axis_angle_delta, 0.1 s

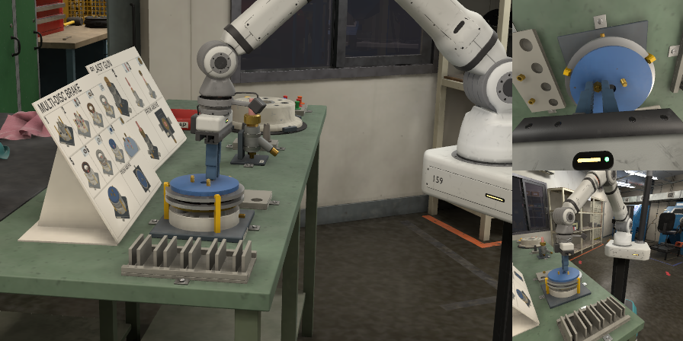R 625 -215 107, 3 -2 -100, 71 70 1, 12. Base. Camera 1468 1197 545, -54 -80 -25, -83 55 2

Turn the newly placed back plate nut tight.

position: 0.0 0.0 0.0; rotation: 0.05 -0.02 -1.00 31.1; gripper: 0.0
base: 0.0 0.0 0.0
